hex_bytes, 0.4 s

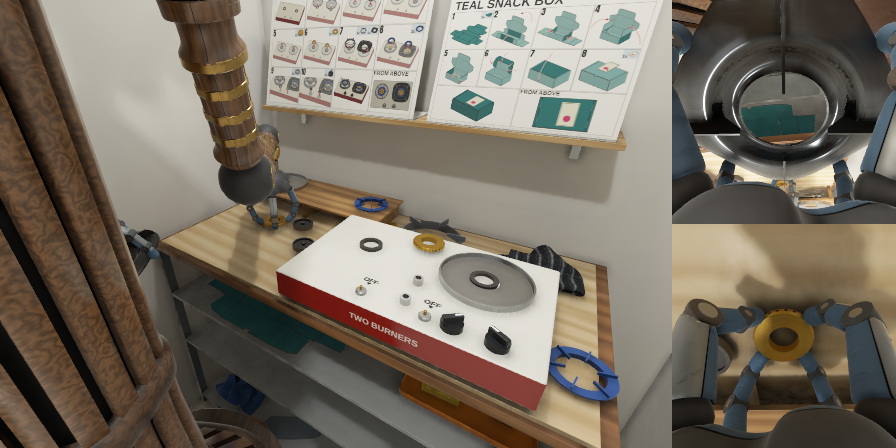R -219 531 1047, -1 100 0, -19 0 98, 73, tips 0 -47 179, 46 0 179, -1 46 179, -46 -1 179. L -562 456 666, 12 98 13, -99 13 -5, 195, tips 0 126 167, 127 0 167, 0 -127 167, -127 0 167. Base. Camera 1362, -1 47 88, 100 1 0

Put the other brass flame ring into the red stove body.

7FC7FC6D1800800800B3E80080080080080080080080080080080080080080080080080080000080080C80080080080080080080080C7F87FF800800800
